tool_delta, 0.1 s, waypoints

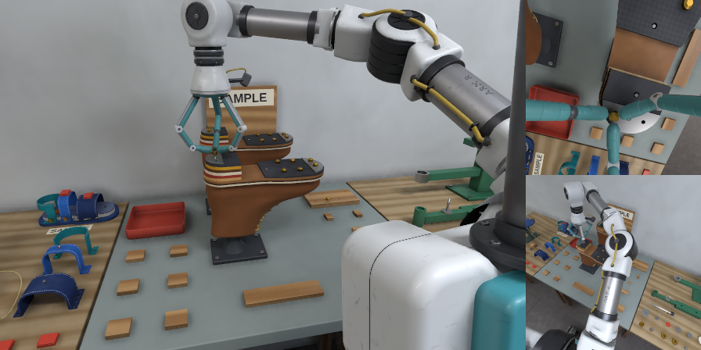R -107 253 706, 0 100 0, -3 0 -100, 14, tips 0 -13 168, 12 7 168, -11 6 168. Base. Camera 485, 0 38 93, 100 0 0

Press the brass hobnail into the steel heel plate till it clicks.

R500500497501500500486t500507500i493497500m507496500 B500501500
